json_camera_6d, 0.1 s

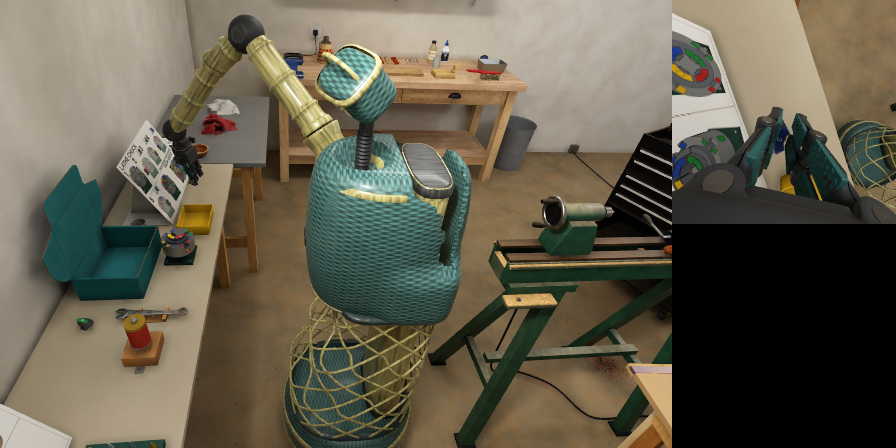R -594 -212 1754, 8 62 78, 87 34 -35, 16. Base. Camera 1054, 6 -79 -61
{"arm": {"position": [-0.594, -0.212, 1.754], "rotation": [0.483, -0.708, 0.515, 0.872, 0.338, -0.353], "gripper": 0.016}, "base": [0.000, 0.000, 0.000]}

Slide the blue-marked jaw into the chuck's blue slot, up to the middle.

{"arm": {"position": [-0.592, -0.180, 1.699], "rotation": [0.504, -0.699, 0.507, 0.860, 0.351, -0.371], "gripper": 0.000}, "base": [0.000, 0.000, 0.000]}
